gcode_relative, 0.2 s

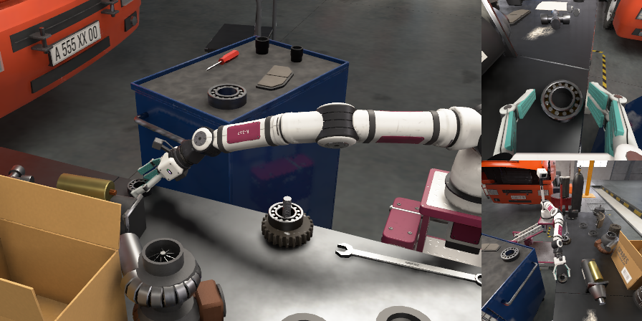R 543 -873 28, 22 -77 -60, -96 -28 1, 89. Camera 1701 -76 924, -79 -34 -51, -39 92 0

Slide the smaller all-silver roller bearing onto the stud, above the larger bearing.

G91 G1 X0.7 Y0.1 Z-0.2 A0.0 B0.0 C0.0 S58.4
